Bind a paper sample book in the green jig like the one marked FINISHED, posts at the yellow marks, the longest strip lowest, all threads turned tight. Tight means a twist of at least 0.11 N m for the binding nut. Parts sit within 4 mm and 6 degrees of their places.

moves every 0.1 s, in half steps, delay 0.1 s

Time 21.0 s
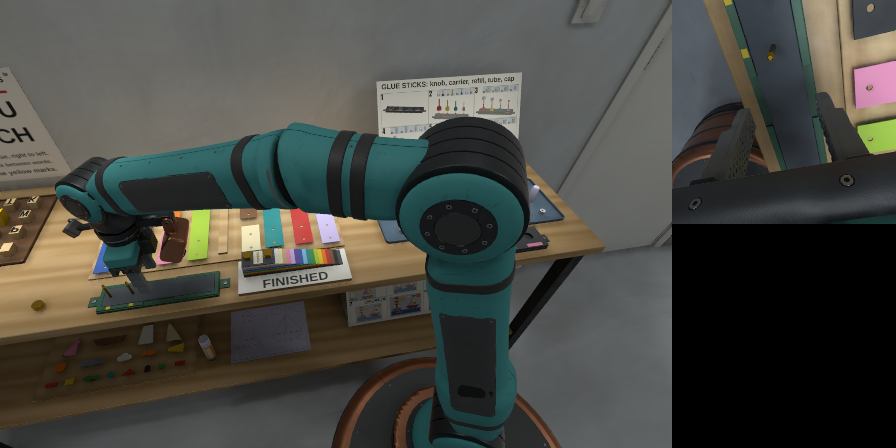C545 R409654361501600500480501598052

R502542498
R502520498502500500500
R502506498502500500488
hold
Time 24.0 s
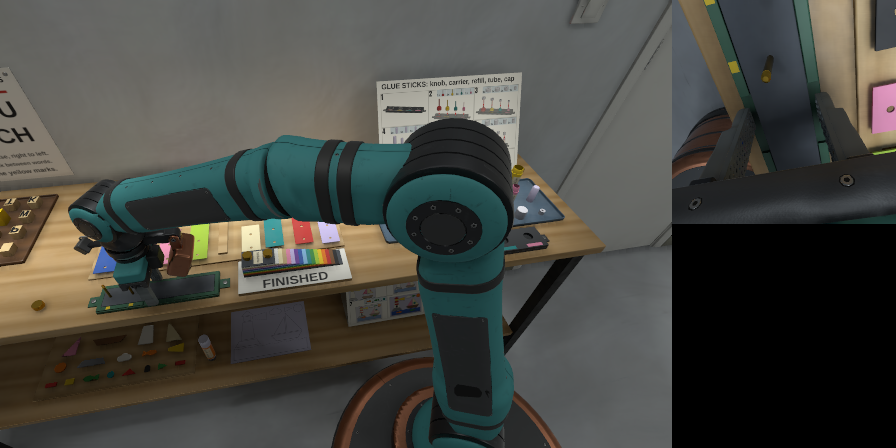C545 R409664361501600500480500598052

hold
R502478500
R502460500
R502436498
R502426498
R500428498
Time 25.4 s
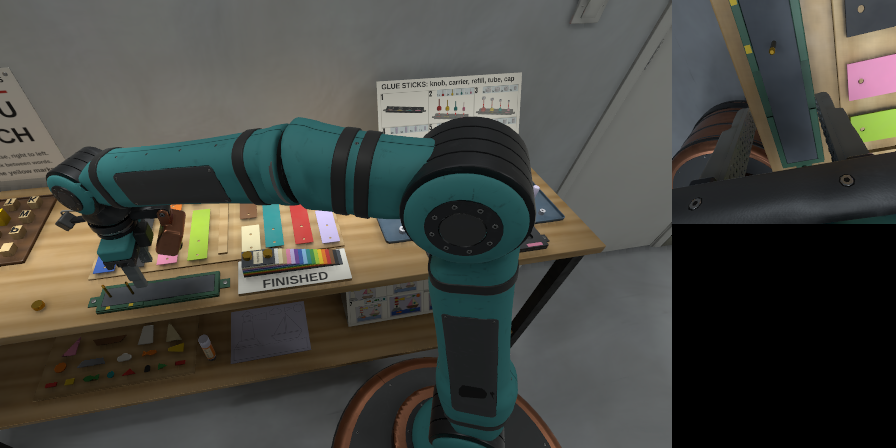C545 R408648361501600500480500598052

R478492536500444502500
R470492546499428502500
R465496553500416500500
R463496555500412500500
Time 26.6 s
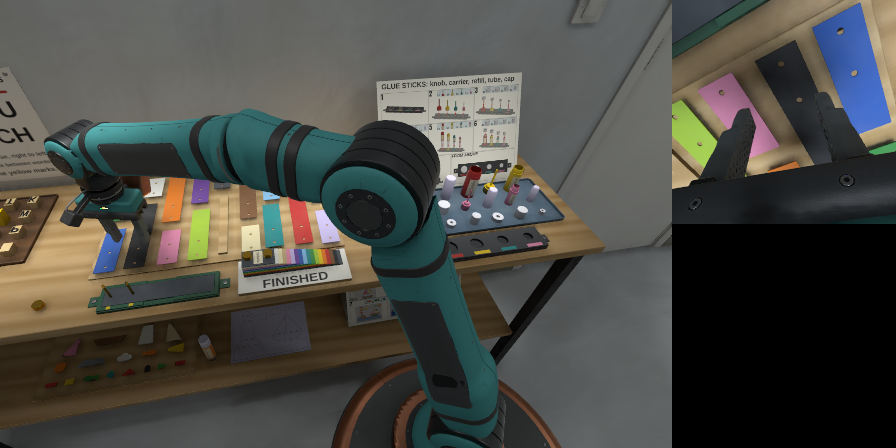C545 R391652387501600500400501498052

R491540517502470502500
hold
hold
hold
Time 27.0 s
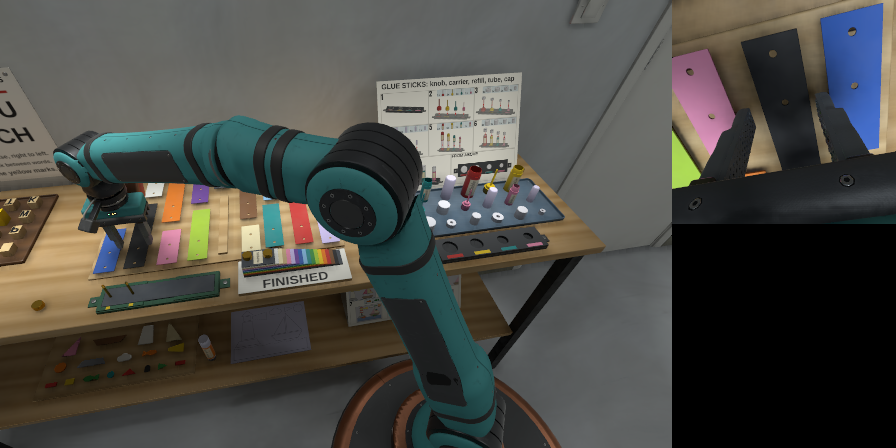C545 R389658390500600500402500480052

hold
R500510500
R500522500
R500526500
R502520498
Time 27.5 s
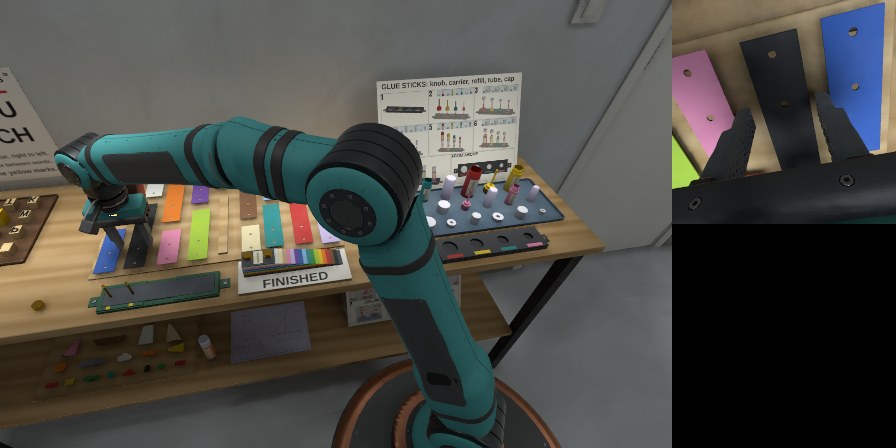C545 R389660390500600500402500480052

R502510498
R502504498500500500488
hold
hold
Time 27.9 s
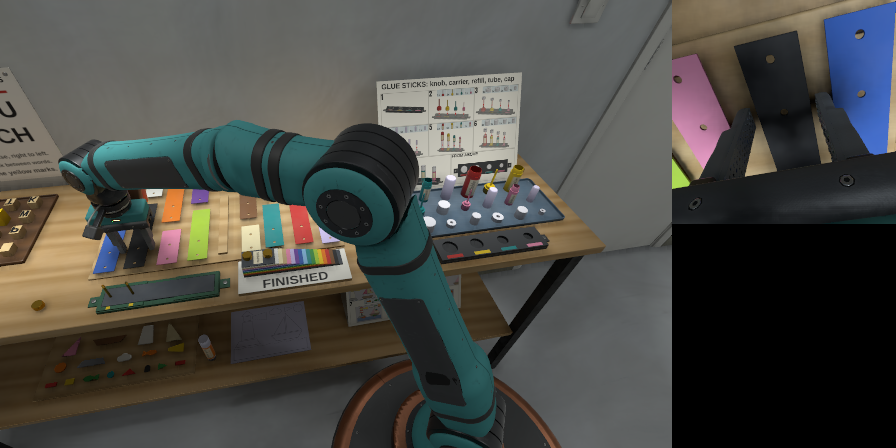C545 R388663390500600500402500480052

hold
R502496498
R502496498500500500495
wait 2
R503476495500506500500
R506454489500516500500
R510428471500542500500
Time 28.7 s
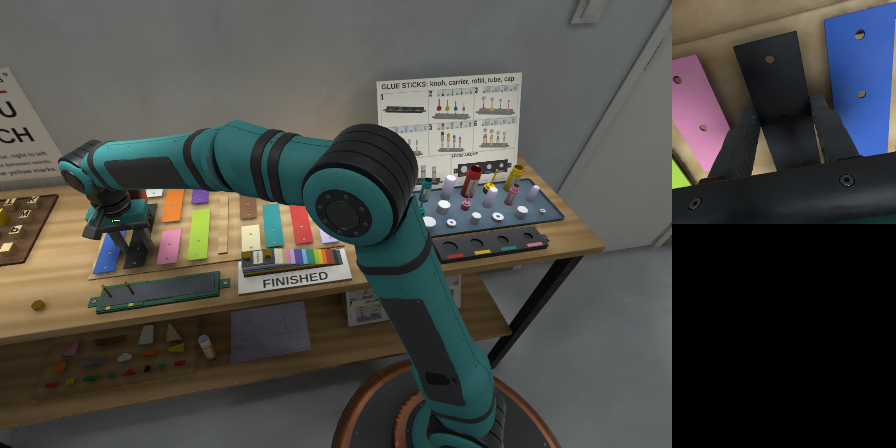C545 R389663390500600500402500481044

R516420454500566500500
R519428440500584500500
R522448434500590500500
R519470433500592500500
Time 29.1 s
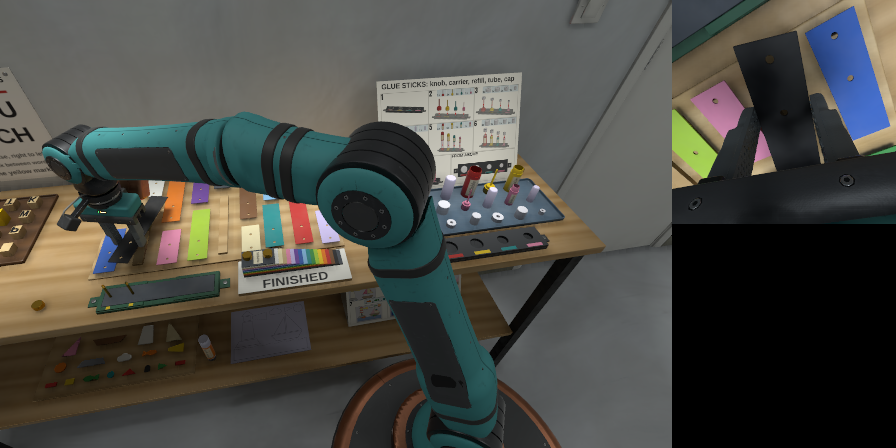C545 R391651384500600500401500513044

R519484435500594500500
R520494435500594500500
R522498435500594500500
R522504435498592501500
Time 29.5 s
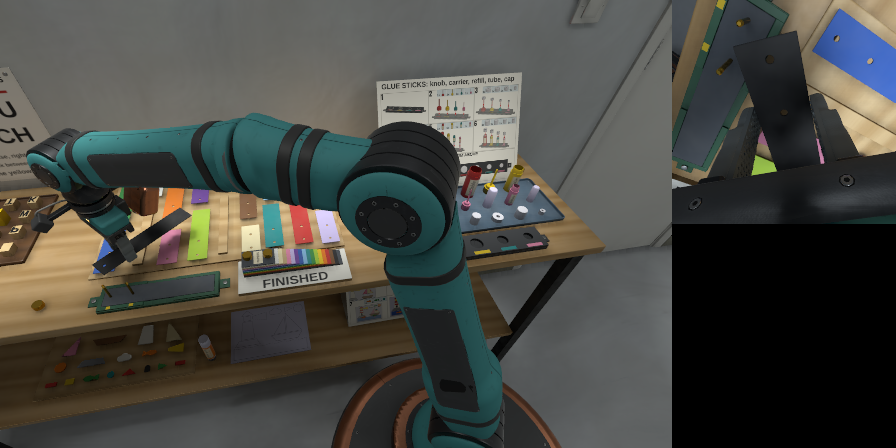C545 R394647372500600501423500563044

R520508437499588501500
R518514447500576500500
R513518457500560500500
R509514476500536500500
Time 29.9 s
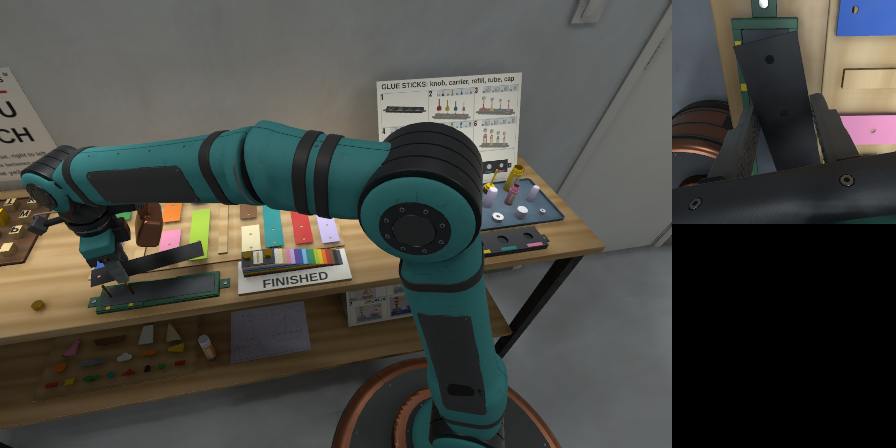C545 R397649362500600500465499594044

R505506489
hold
hold
hold
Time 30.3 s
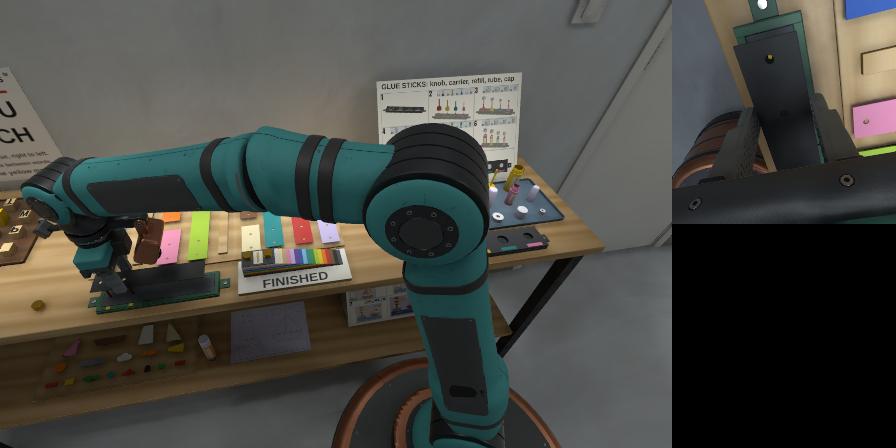C545 R398651359500600500480500598044

R502500498
R504504499
R504510499
R502512498
R502522498
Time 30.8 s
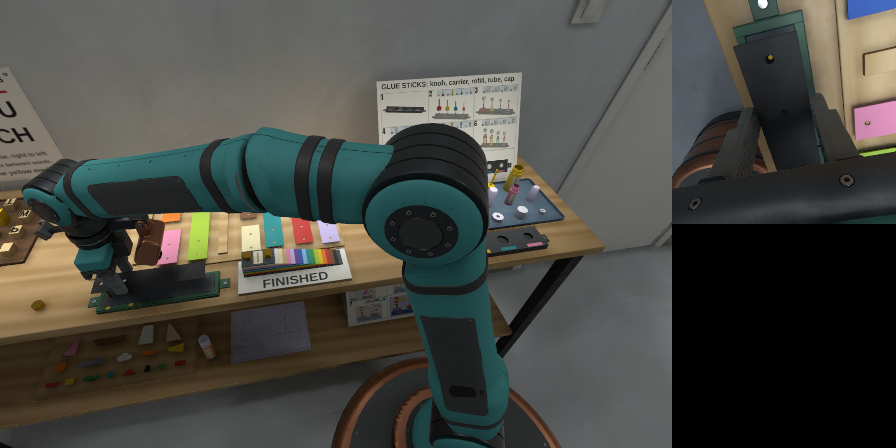C545 R398652359500600500480500598044

R500530498
R502538498
R502538498
R502534498
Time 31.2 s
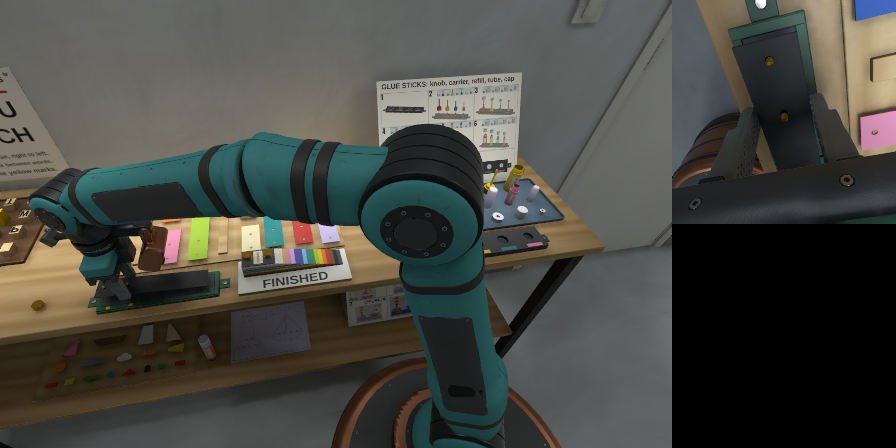C545 R398657359500600500480500598044

R502524498
R502512500
R502504500500500500510
R502498500500500502507
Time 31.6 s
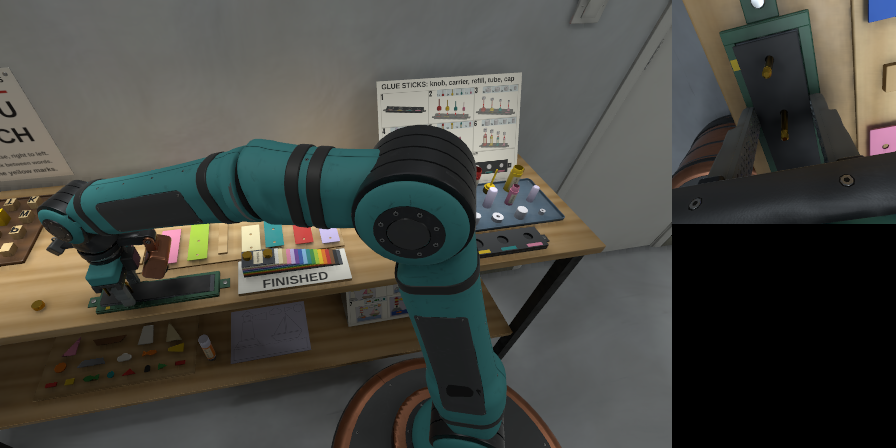C545 R398663359500600501480500598044

hold
R502496498
hold
hold
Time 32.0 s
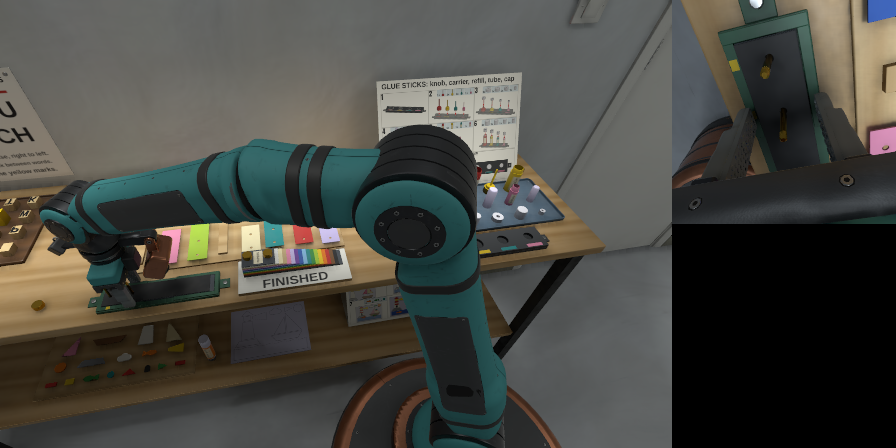C545 R398663359499600500480500598051

R502476498
R504454501
R512428513500492500500
R524420533500478500503
R547432567500458500500
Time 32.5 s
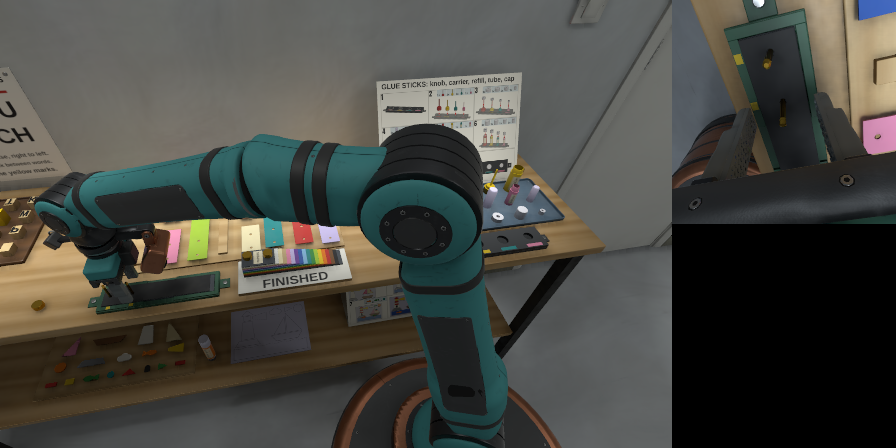C545 R398657359499600500479500598051

R566450597500440500500
R582470619500426500500
R585482626501420498500
R588488628503420499500
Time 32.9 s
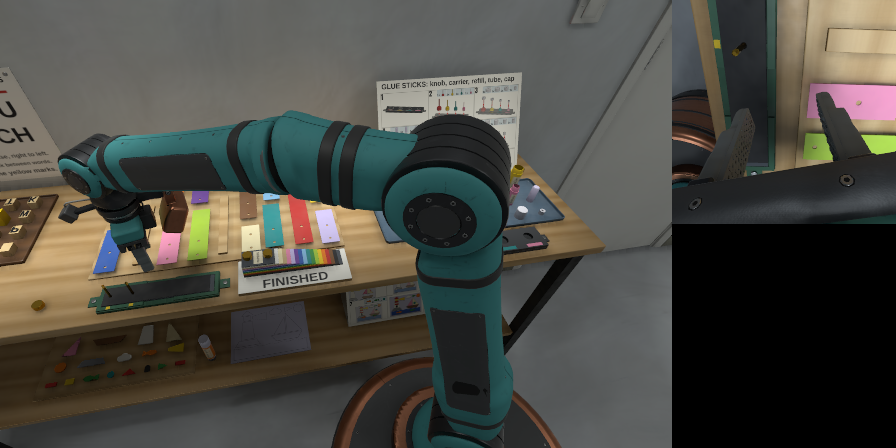C545 R407648374499600500451500587054

R587494627503420500500
R588498628501420501500
R589500629500420500500
R588504629502420499500
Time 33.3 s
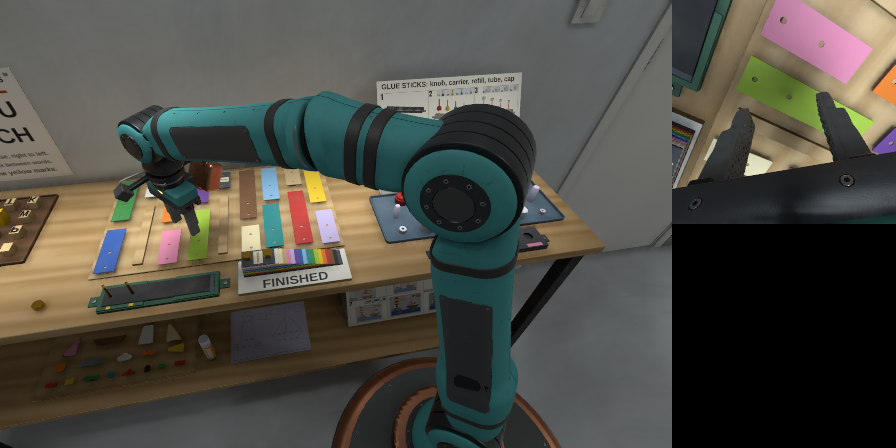C545 R422647396499600500416500554054

R587512627502420499500
R583528621502422499500
R578544612502428500500
R566554592502442500500
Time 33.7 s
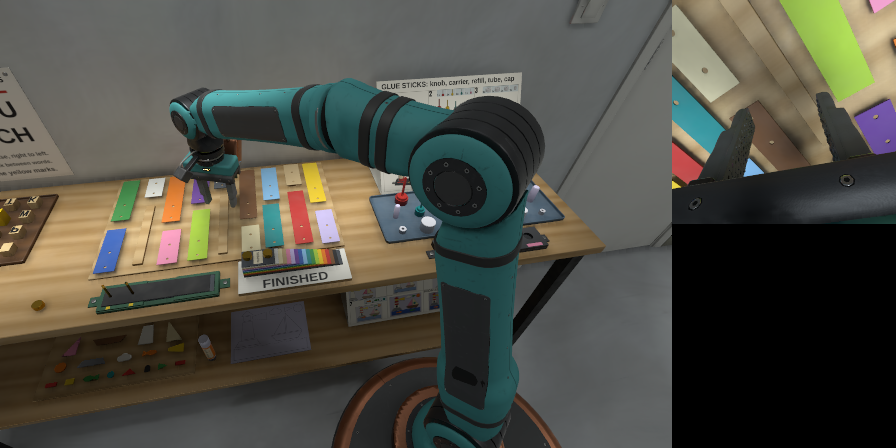C545 R436649417500600499401500510054

R550554568502458500500
R528538539502476500500
hold
hold
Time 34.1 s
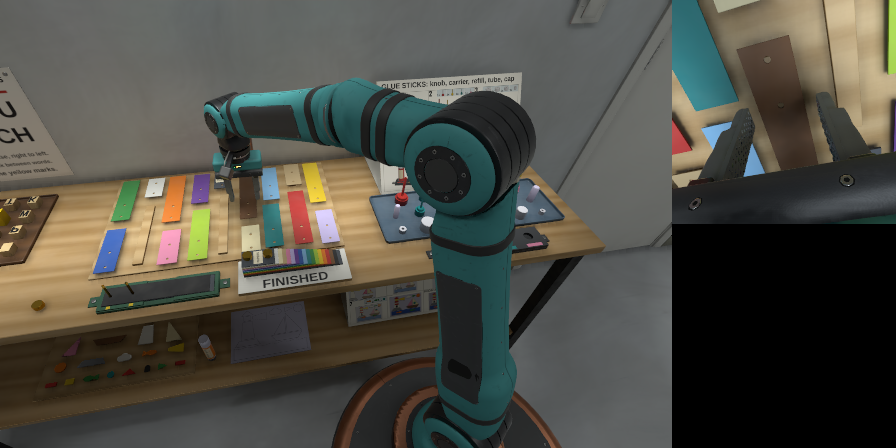C545 R445658431500600499402500481054

hold
R502510498
R502520500
R502526500
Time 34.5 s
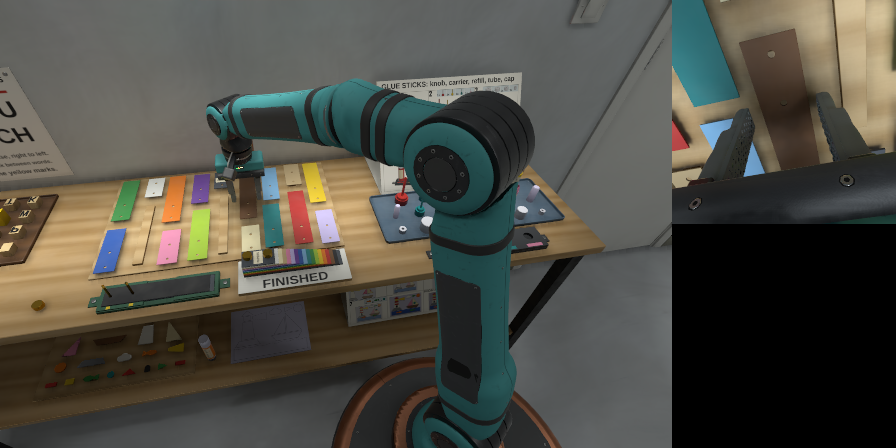C545 R446659431500600500402500480054

R502520500
R502510498
R502502498502500500486
hold
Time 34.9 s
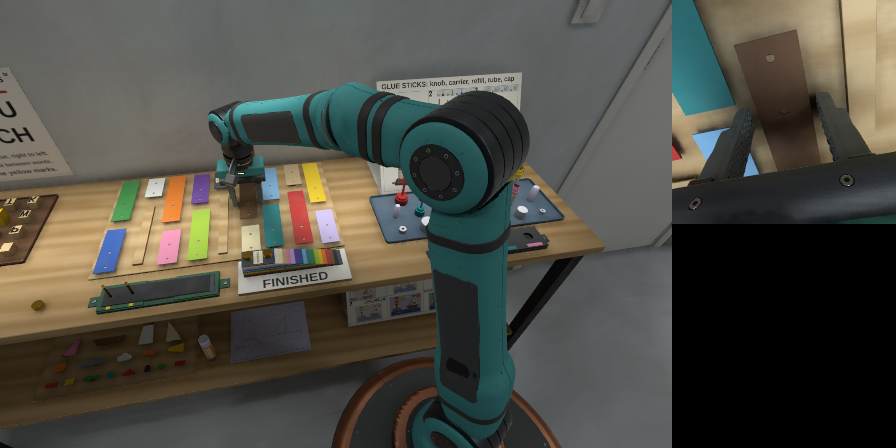C545 R446663431500600500402500480054

R502498498
hold
hold
R502498498500500500495
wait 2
R496478491500504500500
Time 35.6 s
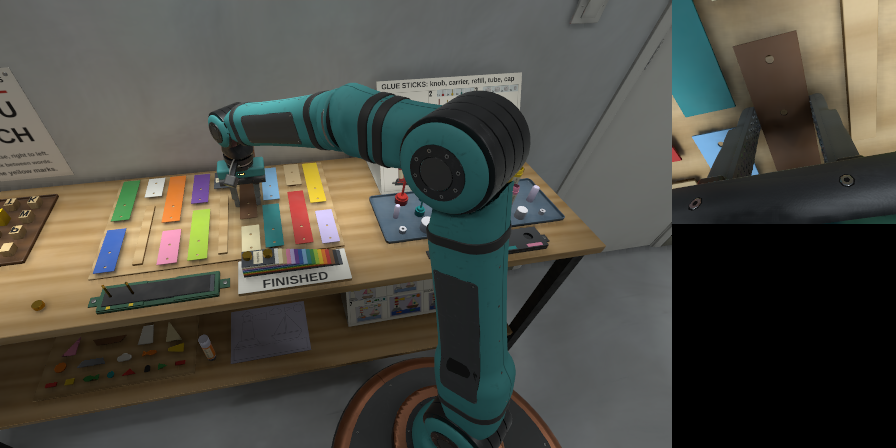C545 R446663431500600500402500480044

R488458479500512500500
R469436449500530500500
R449428420500550500500
R432434392500566500500
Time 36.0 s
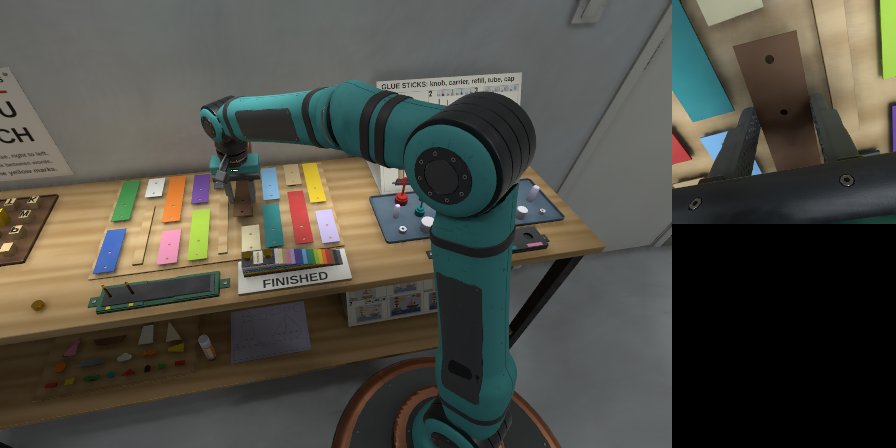C545 R443657427500600500400500490044

R422448378500574500500
R417466372498578502500
R416478370498580502500
R416486368499582502500
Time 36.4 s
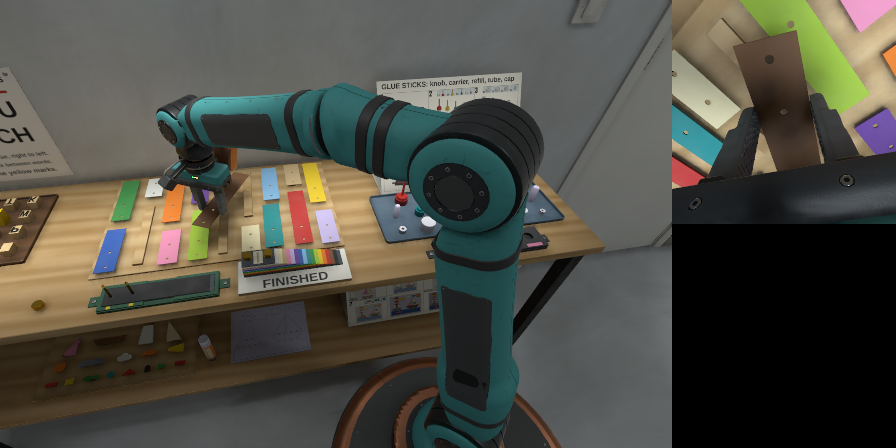C545 R429648406500600501406500534044

R415492367498582501500
R415498364498582501500
R414502367498582501500
R415506368499580501500
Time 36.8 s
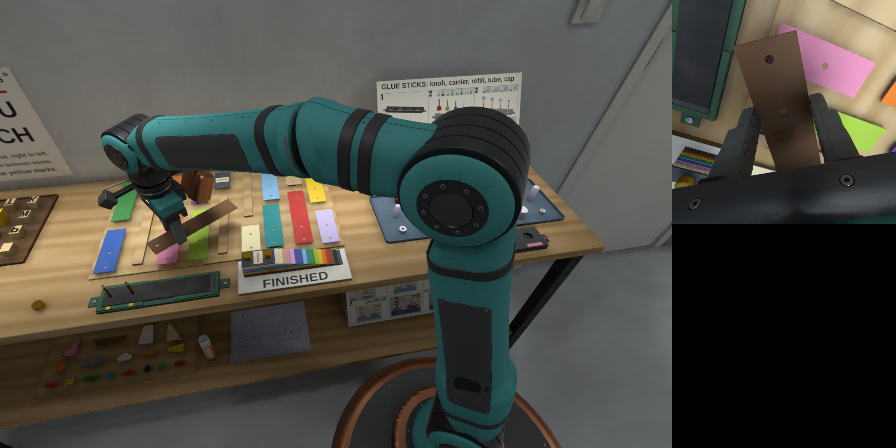C545 R414647384500600501433499574044

R420512373499578502500
R430518390497566501500
R446518414497552501500
R467514448497532501500
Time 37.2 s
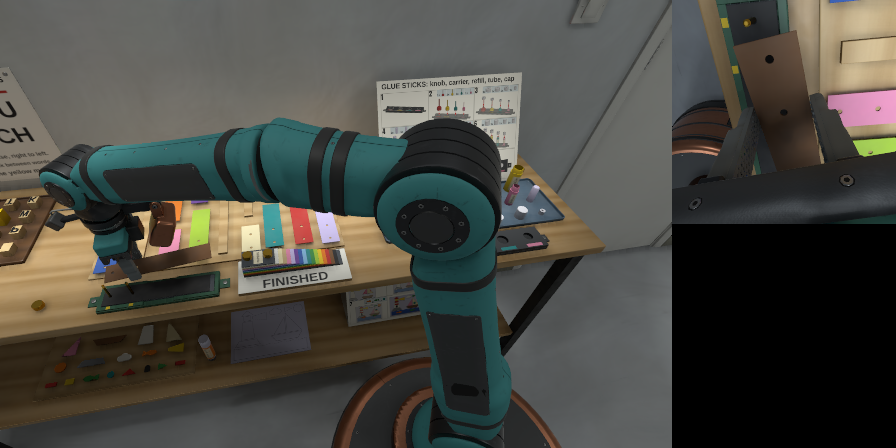C545 R401650363500600501470499596044

hold
hold
hold
hold
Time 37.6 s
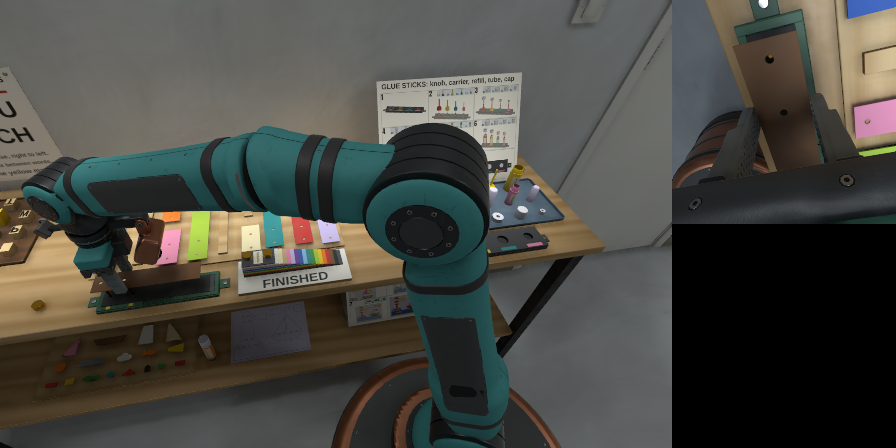C545 R398651359500600500480500598044

R502500498
R502504498
R502508498
R502512498
R502520500
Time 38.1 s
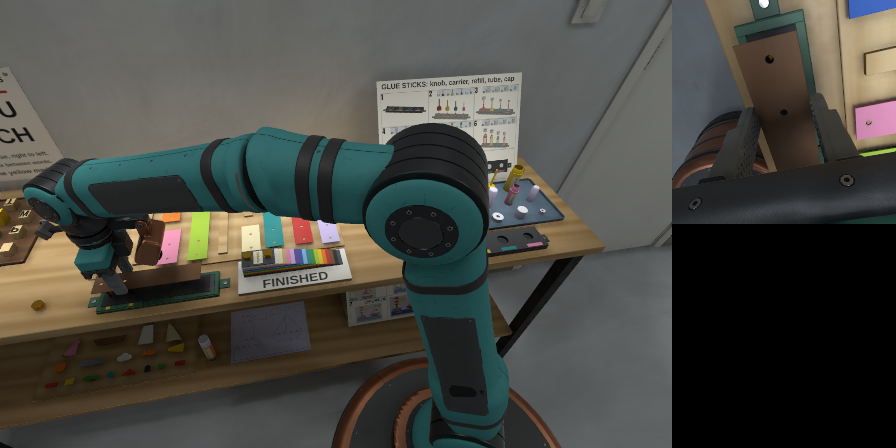C545 R398652359500600500480500598044

R502530500
R500538500
R500538498
R502532498
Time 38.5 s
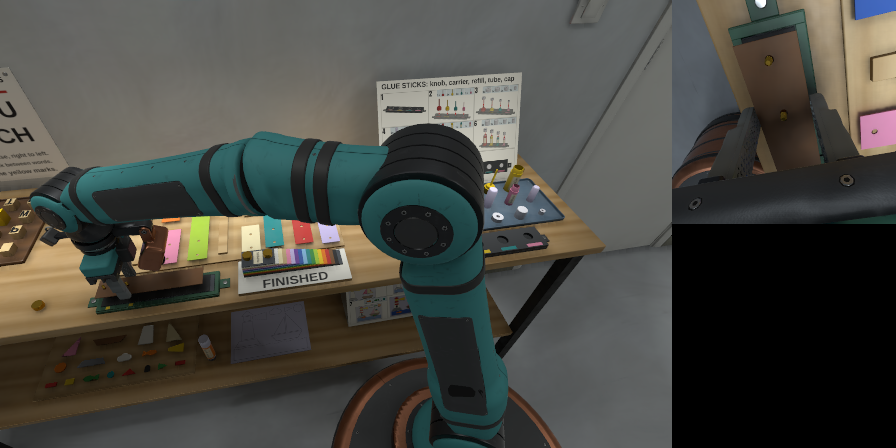C545 R398657359500600500480500598044

R502522498
hold
R502502498500500500510
R502498498500500500507
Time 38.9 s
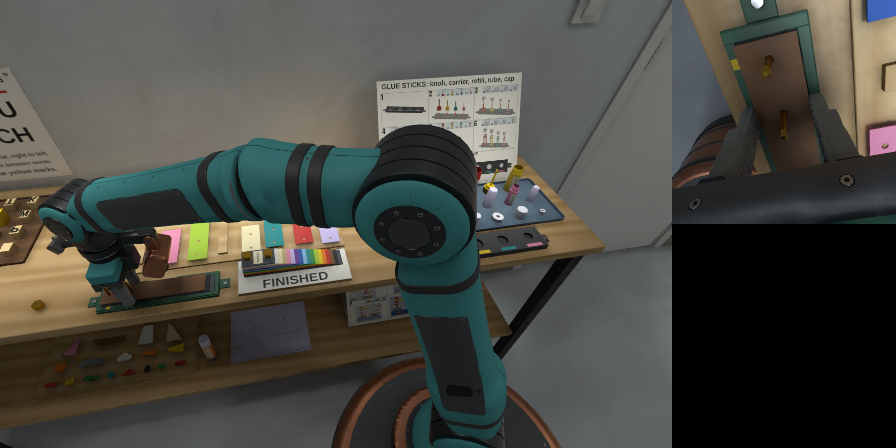C545 R398662359500600500480500598044

hold
hold
hold
hold
R502476498
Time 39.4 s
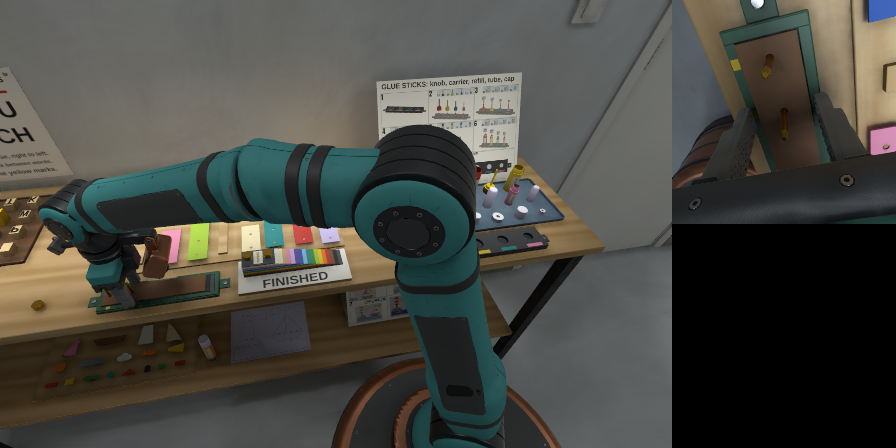C545 R398662359500600500480500598051

R504456501
R518432510502492500500
R540424523502480500503
R575434543500462500500
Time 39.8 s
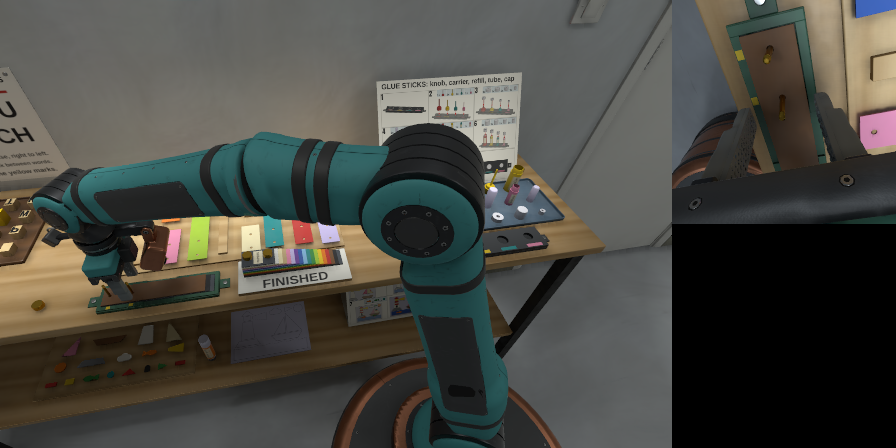C545 R399655360500600500478500598053

R605452559500448500500
R623472569500436500500
R632482575500432500500
R632488575500430500500
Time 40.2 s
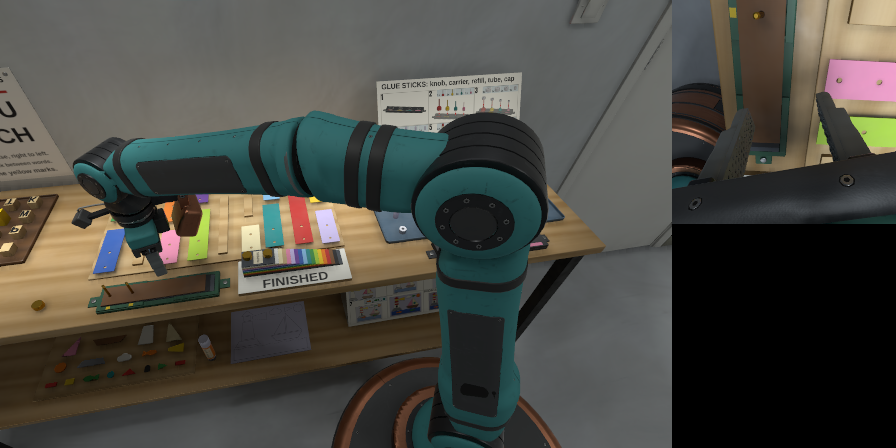C545 R416648370499600500449500586054

R634492577501432498500
R634494576501432498500
R635496577501430499500
R635500578502430499500
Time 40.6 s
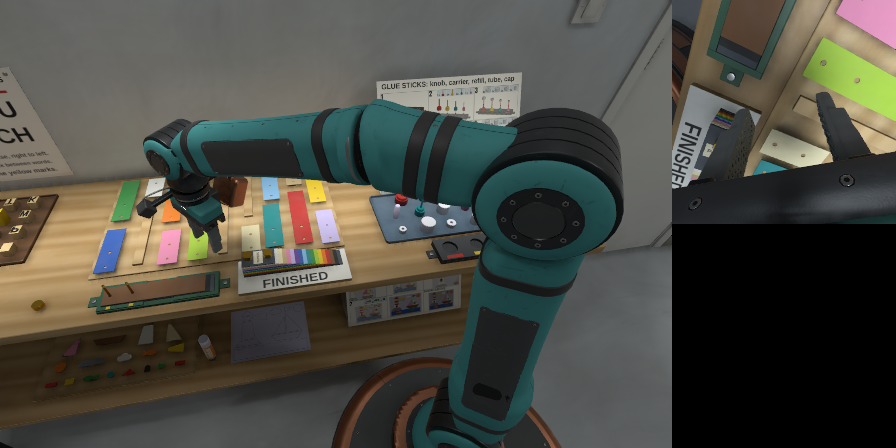C545 R438647383500600499419500559054

R634502577503430501500
R632508579503430501500
R632516575502432499500
R628532573502434499500
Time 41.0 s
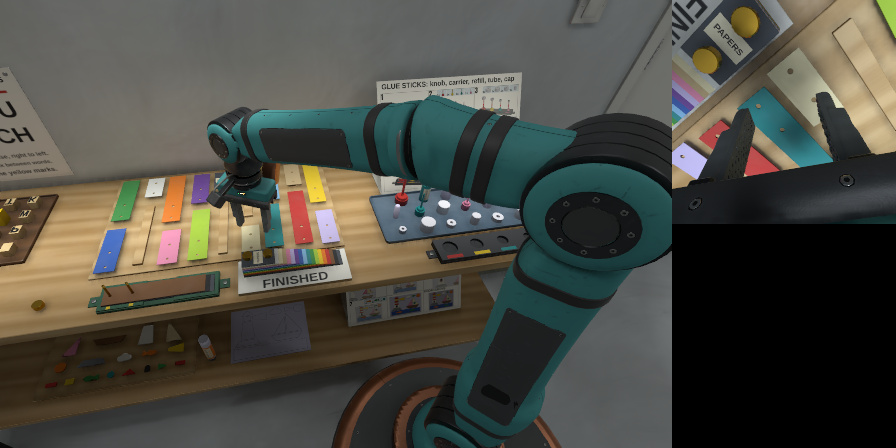C545 R461648396499600499402499521054

R619546568502440498500
R596552556502450500500
R573548542502462498500
R544532524
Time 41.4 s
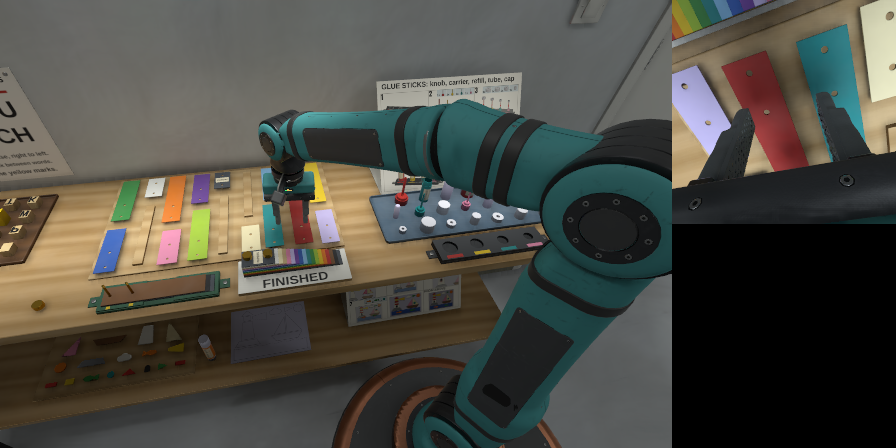C545 R479655407499600499401499487054

R523516512502490498500
hold
hold
hold
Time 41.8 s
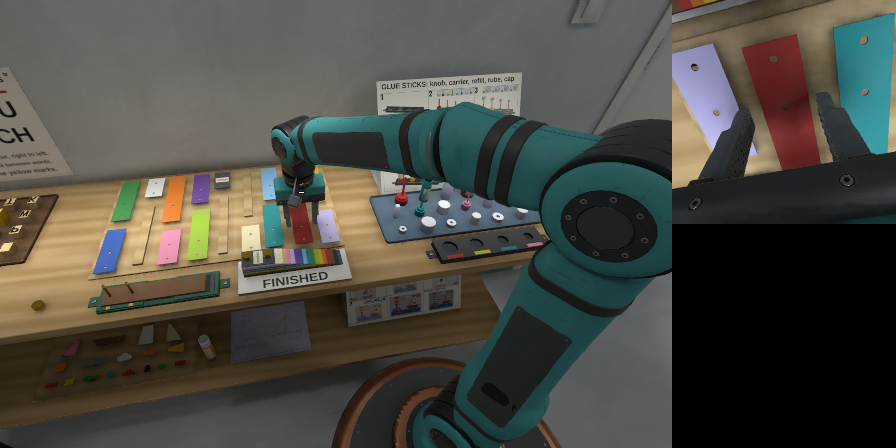C545 R483658410500600500402500480054

R500510500
R500522500
R500526500
R502520498
R502510498
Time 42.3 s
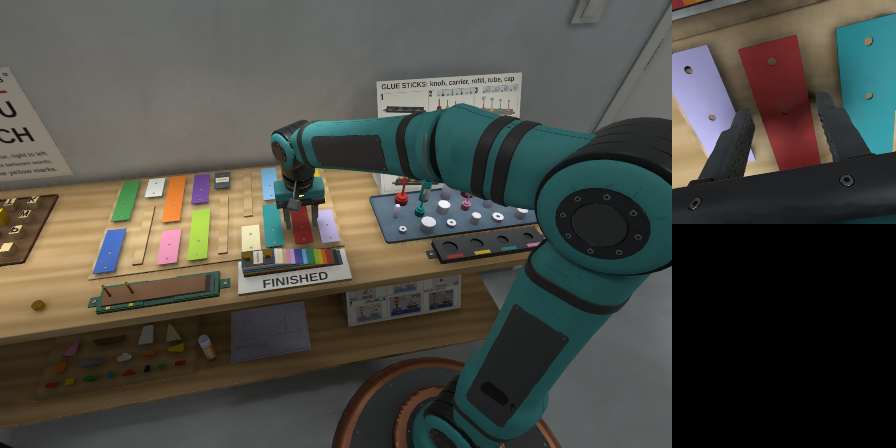C545 R483662410500600500402500480054

R502504498500500500486
hold
hold
hold
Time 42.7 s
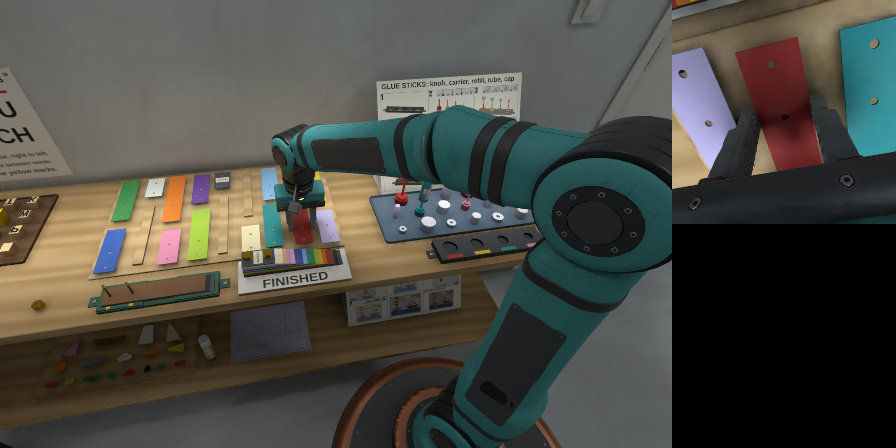C545 R483663410500600500402500480043

hold
R502496498500500502495
hold
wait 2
R500478500
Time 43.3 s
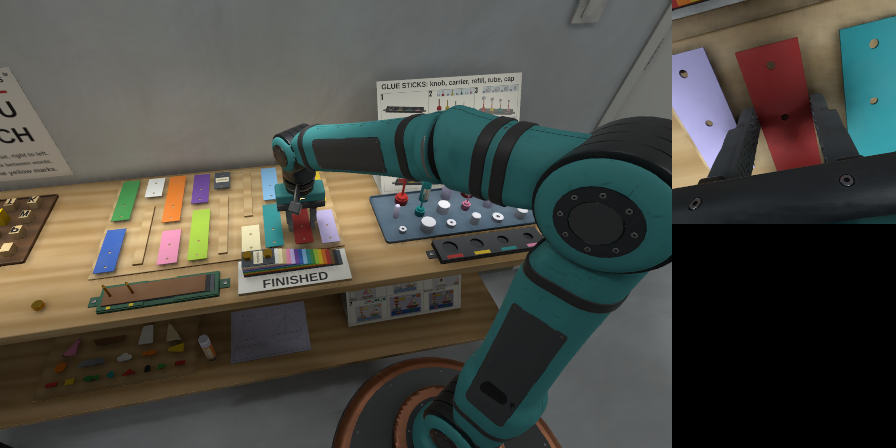C545 R483663410500600500402500480044

R500454498
R495424495500502500500
R486410489500508500500
R451426470500526500500
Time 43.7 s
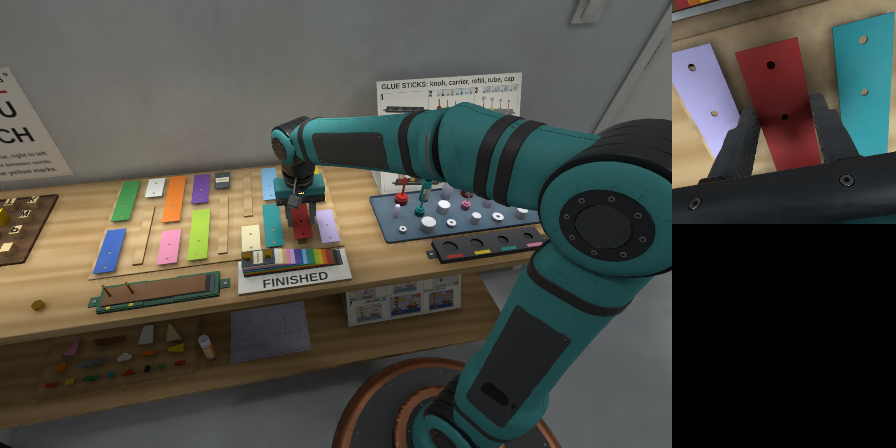C545 R483657410500600500402500481044

R412452447500546500500
R383480428500562500500
R371492421500568500500
R368496419500570500500
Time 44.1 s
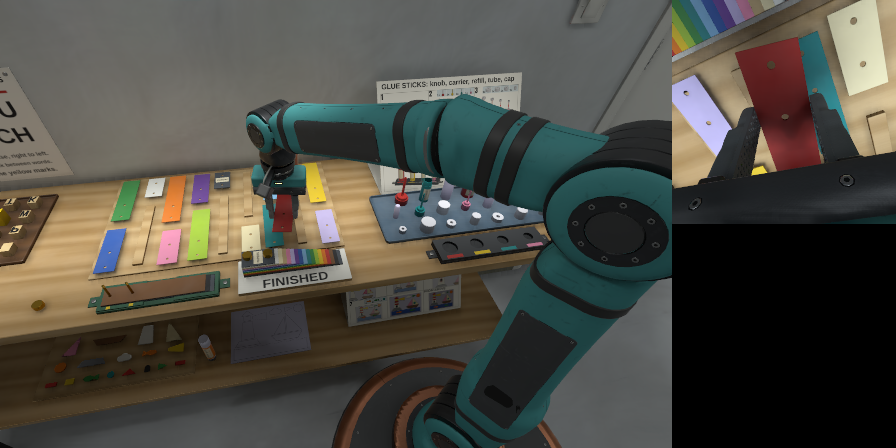C545 R471647403500600501400500503044

R366498418498570502500
R366498419499570502500
R366500420499570503500
R367500419498570501500
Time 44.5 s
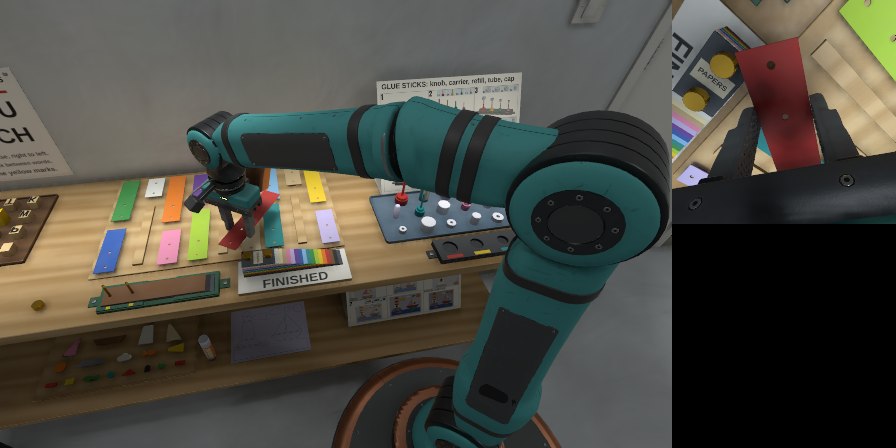C545 R448647389500600501410500543044

R367500419498570501500
R366502419498570501500
R367504419500570503500
R368508420499570502500
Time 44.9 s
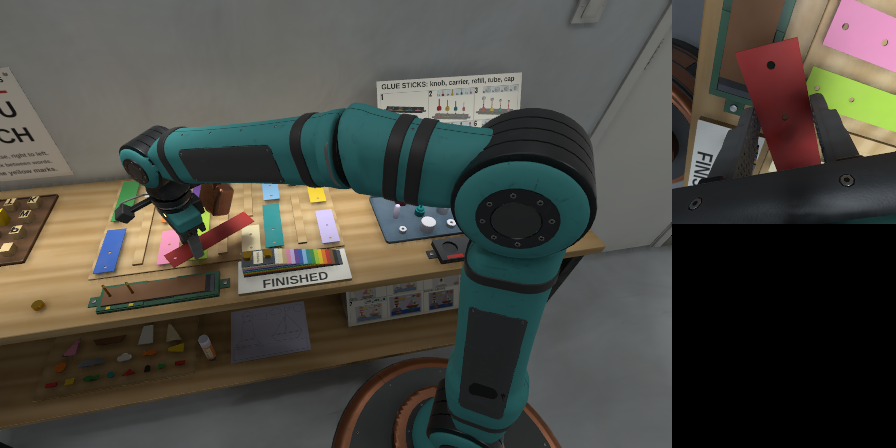C545 R425647376501600500434500576044

R373512423499566502500
R392516435499558502500
R416518448499544502500
R451512469499528502500
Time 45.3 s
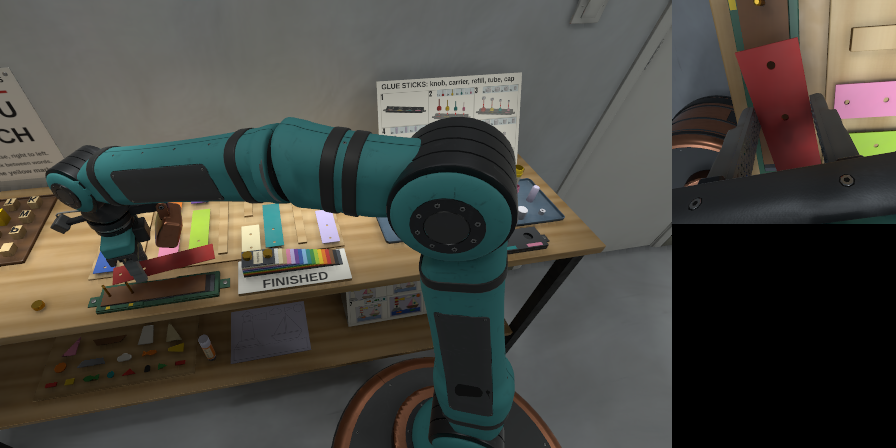C545 R403649363501600501468500595044

hold
hold
R500496498
hold
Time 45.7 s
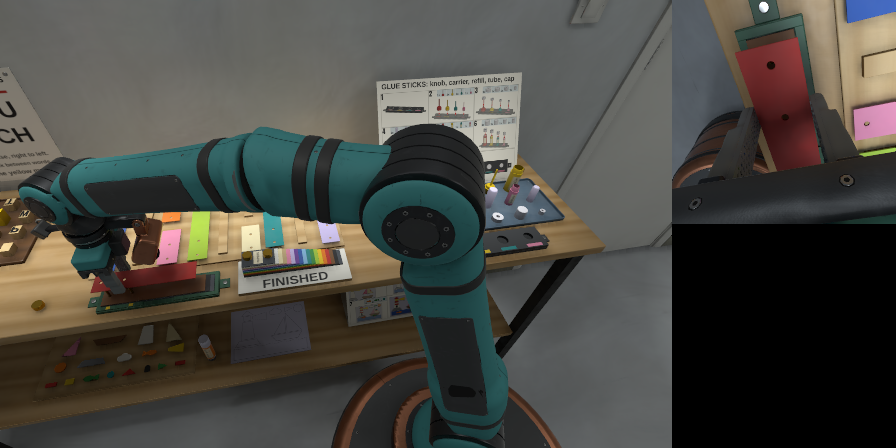C545 R397651359500600500480500598044

hold
hold
R502502498
R502506498
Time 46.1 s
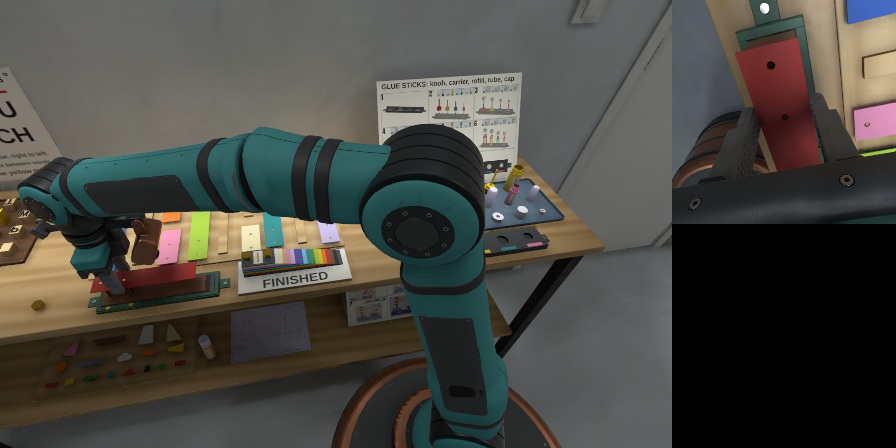C545 R397651359500600500480500598044

R502510498
R502512498
R502520498
R502528500
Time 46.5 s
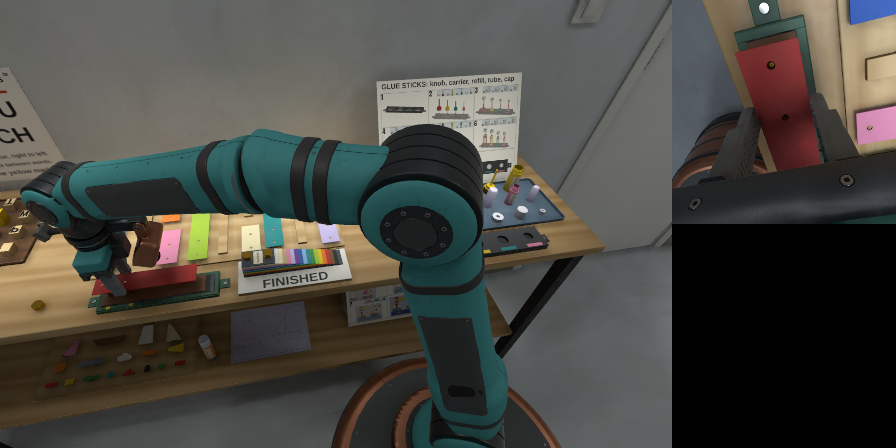C545 R397653359500600500480500598044

R502534500
R502536500
R502528498
R502520498
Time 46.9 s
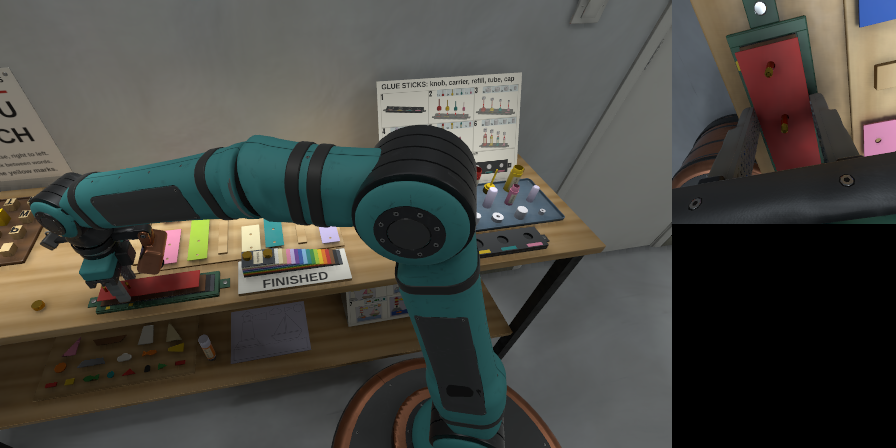C545 R397660359500600500480500598044

R502510498
R502502498500500500510
R502498498500500500507
hold
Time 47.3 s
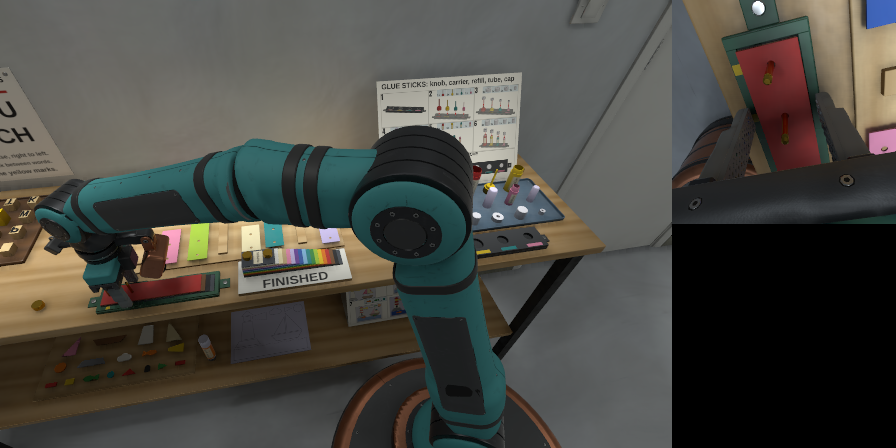C545 R397662359500600500480500598053

hold
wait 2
R502478498
R502456502500498500500
R503432517500488500500
